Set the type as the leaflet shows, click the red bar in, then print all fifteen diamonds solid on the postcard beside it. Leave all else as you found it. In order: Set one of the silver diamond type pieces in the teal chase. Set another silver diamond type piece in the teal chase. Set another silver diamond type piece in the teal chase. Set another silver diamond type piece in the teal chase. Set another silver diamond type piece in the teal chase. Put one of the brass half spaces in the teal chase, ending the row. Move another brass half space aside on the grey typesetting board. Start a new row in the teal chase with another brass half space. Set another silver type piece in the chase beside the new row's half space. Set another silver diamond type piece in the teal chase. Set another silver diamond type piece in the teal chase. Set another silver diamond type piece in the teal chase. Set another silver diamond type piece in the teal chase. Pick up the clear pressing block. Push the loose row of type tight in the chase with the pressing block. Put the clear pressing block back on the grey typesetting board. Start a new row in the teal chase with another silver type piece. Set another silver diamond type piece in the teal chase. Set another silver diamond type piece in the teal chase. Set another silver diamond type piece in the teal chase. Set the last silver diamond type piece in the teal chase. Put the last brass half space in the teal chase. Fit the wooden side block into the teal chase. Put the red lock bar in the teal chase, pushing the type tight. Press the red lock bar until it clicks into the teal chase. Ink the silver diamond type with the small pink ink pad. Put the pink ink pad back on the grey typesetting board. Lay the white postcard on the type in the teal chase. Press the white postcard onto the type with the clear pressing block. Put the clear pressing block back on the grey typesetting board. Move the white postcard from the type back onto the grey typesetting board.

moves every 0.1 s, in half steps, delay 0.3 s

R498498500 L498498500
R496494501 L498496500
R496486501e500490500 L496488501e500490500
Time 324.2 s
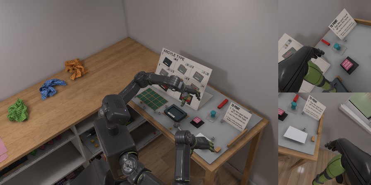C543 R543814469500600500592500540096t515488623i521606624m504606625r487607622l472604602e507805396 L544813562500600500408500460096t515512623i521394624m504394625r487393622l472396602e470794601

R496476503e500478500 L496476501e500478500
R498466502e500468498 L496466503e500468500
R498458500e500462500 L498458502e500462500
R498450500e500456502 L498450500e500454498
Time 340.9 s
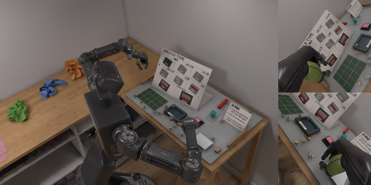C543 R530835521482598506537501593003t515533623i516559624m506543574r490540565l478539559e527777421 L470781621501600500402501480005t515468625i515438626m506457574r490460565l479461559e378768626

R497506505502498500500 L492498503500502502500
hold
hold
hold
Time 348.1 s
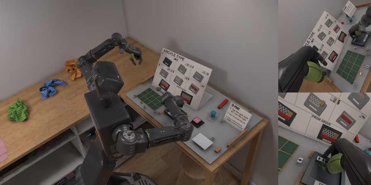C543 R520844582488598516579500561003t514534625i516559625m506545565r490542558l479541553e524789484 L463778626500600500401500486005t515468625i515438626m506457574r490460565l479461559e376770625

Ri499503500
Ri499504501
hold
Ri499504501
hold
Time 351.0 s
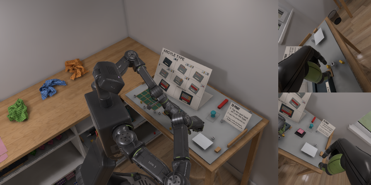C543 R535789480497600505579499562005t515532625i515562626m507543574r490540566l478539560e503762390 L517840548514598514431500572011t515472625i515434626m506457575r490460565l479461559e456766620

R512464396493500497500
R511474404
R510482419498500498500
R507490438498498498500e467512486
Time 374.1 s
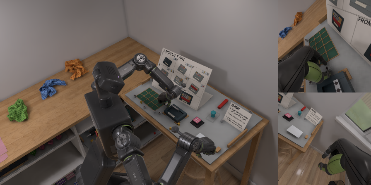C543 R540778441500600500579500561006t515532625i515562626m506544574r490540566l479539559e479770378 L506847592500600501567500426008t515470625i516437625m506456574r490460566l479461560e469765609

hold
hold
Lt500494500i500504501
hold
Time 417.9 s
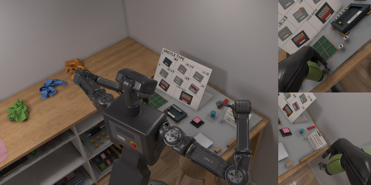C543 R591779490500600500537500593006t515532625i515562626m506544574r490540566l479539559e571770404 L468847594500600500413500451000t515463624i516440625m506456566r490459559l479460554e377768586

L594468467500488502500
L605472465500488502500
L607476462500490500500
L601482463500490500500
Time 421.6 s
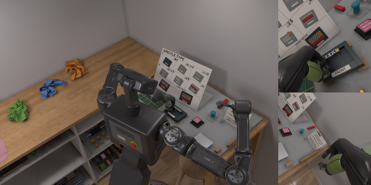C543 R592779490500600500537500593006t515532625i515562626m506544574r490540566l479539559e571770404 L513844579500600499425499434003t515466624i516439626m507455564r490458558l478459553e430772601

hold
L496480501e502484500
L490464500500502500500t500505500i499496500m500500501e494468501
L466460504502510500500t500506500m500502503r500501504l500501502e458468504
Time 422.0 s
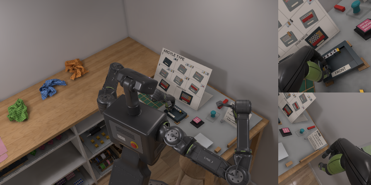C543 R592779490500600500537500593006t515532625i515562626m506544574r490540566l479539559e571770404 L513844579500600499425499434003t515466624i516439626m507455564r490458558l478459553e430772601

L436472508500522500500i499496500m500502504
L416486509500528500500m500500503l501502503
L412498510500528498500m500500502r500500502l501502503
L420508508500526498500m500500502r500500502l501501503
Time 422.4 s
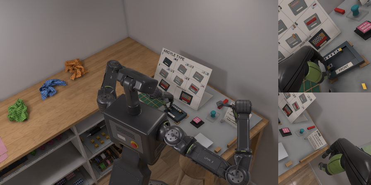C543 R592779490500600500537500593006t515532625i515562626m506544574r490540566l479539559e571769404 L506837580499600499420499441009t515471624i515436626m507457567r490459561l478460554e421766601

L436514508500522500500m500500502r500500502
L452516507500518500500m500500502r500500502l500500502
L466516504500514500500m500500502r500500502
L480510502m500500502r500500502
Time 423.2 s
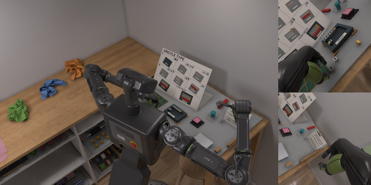C543 R592779490500600500537500593006t515532625i515562626m506544574r490540566l479539559e571770404 L485841583500600500407500463011t515472624i515434626m507457572r490459565l478461559e393766595

L504508497
L507518493500498500500
L505522495
L500522498500498500500
L498520498
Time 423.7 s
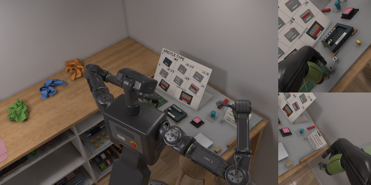C543 R592779490500600500537500593006t515532625i515562626m506544574r490540566l479539559e571769404 L485843582500600500407500463011t515472624i515434626m507456574r490459566l479461559e395768596

L498514500
L498508500
L498504500
hold
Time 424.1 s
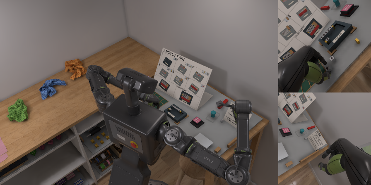C543 R592779490500600500537500593006t515532625i515562626m506544574r490540566l479539559e571769404 L486847582499600500408499462011t515472624i515434626m507456574r490459566l479461559e396770596

hold
Lt500495500i501506500
hold
Lt500495500i501507500
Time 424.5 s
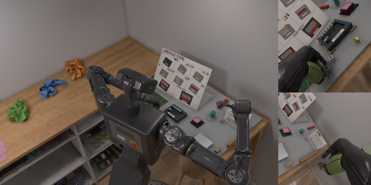C543 R592779490500600500537500593006t515532625i515562626m506544574r490540566l479539559e571769404 L486849582500600500408500462011t515472624i515434626m507456574r490459566l479461559e396771596

Lt500496500i500506500
Lt500496500i500506500
Lt500499500i500503499
Lt500495498i501507497m500500499r500500499l500500499
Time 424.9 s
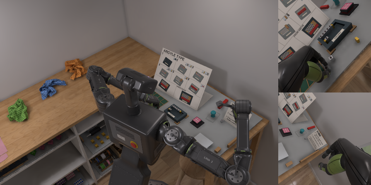C543 R592779490500600500537500593006t515532625i515562626m506544574r490540566l479539559e571769404 L486848582500600500408500462003t515467624i516441626m507456574r490459566l479461559e396771596

Lt501493497i502508496m500500497r500500497l500500497
Li501507497
Lt501491498i501508498m500500497r500500497l501500497
Lm500500497r500500497l501499498
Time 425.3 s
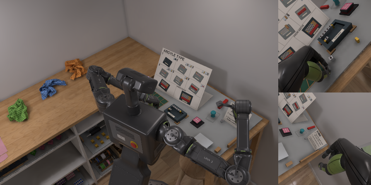C543 R592779490500600500537500593006t515532625i515562626m506544574r490540566l479539559e571769404 L486848582500600500408500462001t515466624i516443625m507456573r490459565l479461558e396771596

Lt501492498m500500497l501499498
Lm500500497r500500497l500500498
L498494498
L498478498m500500497r500499498l500499498
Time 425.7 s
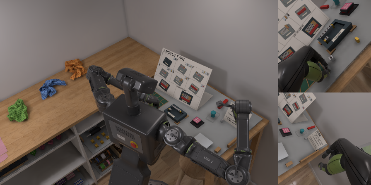C543 R592779490500600500537500593006t515532625i515562626m506544574r490540566l479539559e571769404 L486849582500600500408500462001t515466624i516443626m507456570r490459561l479460555e396771596

L504460497500498500500e500476502
L528452495500490500500e533476512
L557454488500482500500m500499498r500499499e573482521
L578462484500478502500e602488526
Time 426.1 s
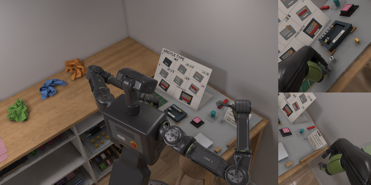C543 R592779490500600500537500593006t515532625i515562626m506544574r490540566l479539559e571769404 L486844582500600500408500461001t515466624i516443626m507456566r490459559l479459553e396768596

L589468484500476502500e616490522
L583482485500480500500e608494511
L570492485500482500500
L551502489500484500500
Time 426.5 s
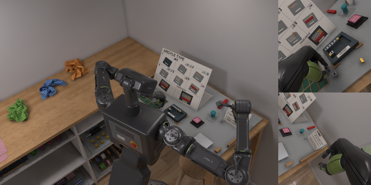C543 R591779490500600500537500593006t515532625i515562626m506544574r490540566l479539559e571770404 L499837579499600500414499449002t515466624i516443626m507455565r490458558l479459552e409766600

L531506492502488500500
L513506496
hold
L498498500500500498500
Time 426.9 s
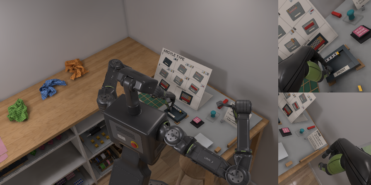C543 R592779490500600500537500593006t515532625i515562626m506544574r490540566l479539559e571770404 L514836576499600499421499439002t515466624i516443626m507455564r490458558l479459552e430766601

L498498500
L498500500
L500510498500496500500
L501520496500492500500
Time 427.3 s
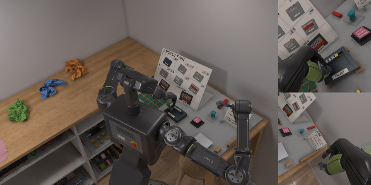C543 R592779490500600500537500593006t515532625i515562626m506544574r490540566l479539559e571769404 L515837576500600500422499437002t515466624i516443626m507455564r490458558l479459552e433767601

L502526498500494500500
L500524500
L496518501
L496510501
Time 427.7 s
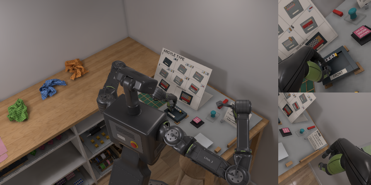C543 R592779490500600500537500593006t515532625i515562626m506544574r490540566l479539559e571769404 L516840576500600499424499435002t515466624i516443626m507455564r490458558l479459552e434769600

L494504503
L492502503
L494500503
L496500501t501494498i501506498
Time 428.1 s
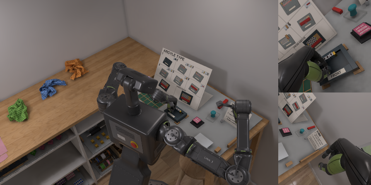C543 R592779490500600500537500593006t515532625i515562626m506544574r490540566l479539559e571769404 L516844576500600500424499434002t515466624i516443626m507455564r490458558l479459552e435771600

Lt500498500i500502500
Lt500501500i500499500
Lt500503500i500497500
Lt500503500i500497500
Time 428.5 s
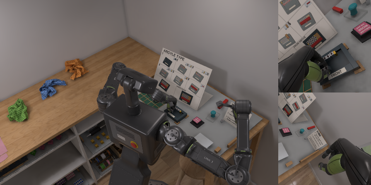C543 R592779490500600500537500593006t515532625i515562626m506544574r490540566l479539559e571769404 L515844577500600500424499435002t515466624i516443626m507455564r490458558l479459552e434772600

hold
Lt500502500
hold
Lt500502500
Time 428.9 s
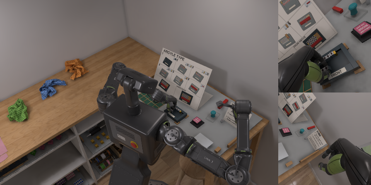C543 R592779490500600500537500593006t515532625i515562626m506544574r490540566l479539559e571769404 L515844577500600500424499434006t515468624i516440626m507455564r490458558l479459552e434772600

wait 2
R496502513500512500500t500496499i500504499 L492478501
R495508527500526500500 L481458506t500501500
R495518538500540500500t500497500 L455446518t500498500i499498499m500500502r500500502l500501502
R494526544500550498500 L426444528m500503504r500500504l501502503
R493538550500558498500 L409432535m500502505r500501504l500501505
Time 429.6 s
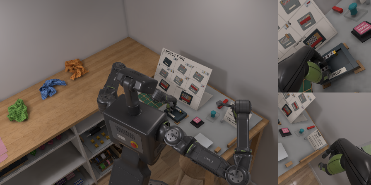C543 R592779491500600500542500591008t515530624i515563625m506544574r490540566l479539559e572768406 L514841577500600499425499434008t515470624i516440626m507455564r490458558l479459552e432769601

R494546554502564498500 L405424536500502500500m500500503r499500503l500501504
R494552554502566500500 L407418535m500500502l500500503
R496556554502566500500 L408418533500502500500m499500502r500500502
R496562556500566498500e544474608 L409416535i500501500r500500502l500500502
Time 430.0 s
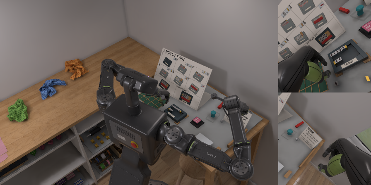C543 R591785500500600500569500572011t515528625i515565625m506544574r490540566l479539559e577765411 L501830582500600500425500434006t515469624i515438625m507457568r490458561l479461556e415763601

R494562556500566498500e538476619 L409416535500502500500m500500502
R494560554502566498500 L409414535m500500502r500501501
R493562552502564500500 L409416535500502502500m500500502r500501501
R495566552500564500500e510502622 L407418537m500500502
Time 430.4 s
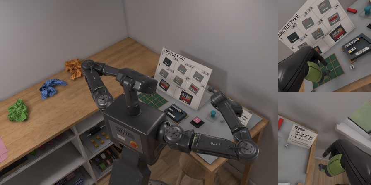C543 R591798511500600500595500532011t515528625i515565625m506544574r490540566l479539559e586760430 L482813590500600500424500435006t515468624i515438625m506457571r490459564l479461559e387757592

R495566552500564500500e498490622 L405420538500502502500m500499502
R495564552500564500500e487478618 L405424538500502500500
R495562552502566500500e478482616 L405430536
R495558552502564500500e471486609 L412444532500502502500
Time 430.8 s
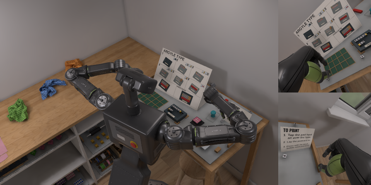C543 R590814524500600499598500478011t515528625i515565625m506544574r490540566l479539559e590758462 L459793599500600500423500436005t515468624i515439625m506457573r490459565l478461560e364762575

R497558549502564500500e466502604 L424460530500502502500
R497556549502564500500 L437478524
R496552545500562500500 L452490517
R497544539500554500500 L475496507
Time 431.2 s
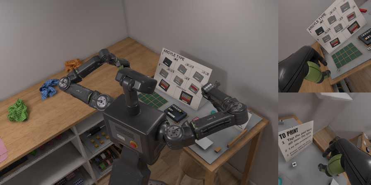C543 R589826534500600499580500440011t515528625i515565625m506544574r490540566l479539559e587755481 L442781606501600500422501437006t515468624i515439625m506456574r490459566l478461560e359767568

R500532533502546500500
R501524526502536502500
R500516520502526502500
R498508511500514500500
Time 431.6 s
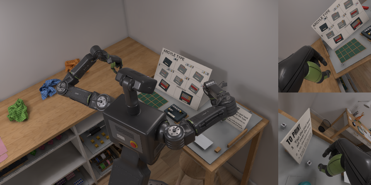C543 R589838546500600499542499409011t515528625i515565625m506544574r490540566l479539559e578765501 L431779610500600500422500437006t515468624i515439625m506456574r490459566l478461560e356770564

hold
hold
hold
hold
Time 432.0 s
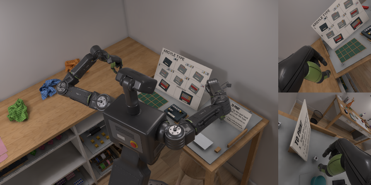C543 R589841550499600499526499403011t515528625i515565625m506544574r490540566l479539559e575768505 L432779610500600500422500437006t515468624i515439625m506456574r490459566l478461560e356770564

R502498498 L500498498
R509504496
R521512494
R523520492500502500500
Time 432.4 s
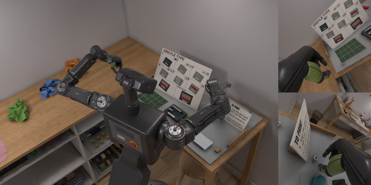C543 R589841550500600499526499404011t515528625i515565625m506544574r490540566l479539559e575768505 L432779610500600500422500437006t515468624i515439625m506456574r490459566l478461560e356770564

R513524494
R503522495
R500516498
R500510498
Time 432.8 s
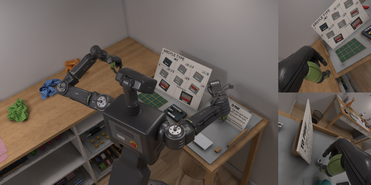C543 R592845549499600499525499403011t515528625i515565625m506544574r490540566l479539559e574771506 L431779610500600500422500437006t515468624i515439625m506456574r490459566l478461560e356770564

R500506498
hold
hold
Rt500506500i500497501
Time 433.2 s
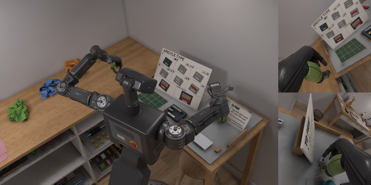C543 R592848549500600499526499403011t515528625i515565625m506544574r490540566l479539559e574773506 L431779610500600500422500437006t515468624i515439625m506456574r490459566l478461560e356770564

hold
Rt500506500i500496500
Rt500505500i501493500
Rt500505500i501493500
Rt500505500i501494500
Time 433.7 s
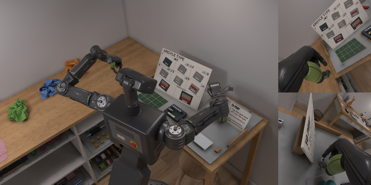C543 R592848550500600499526499403007t515532625i515564626m506543574r490540566l479539559e573773506 L431779610500600500422500437006t515468624i515439625m506456574r490459566l478461560e356770564

Rt500504498i500496498
Rt501508497i501492497m500500497r500500497l500500498
Rl501500497
Rt500510497i501491497m500500497r500500497
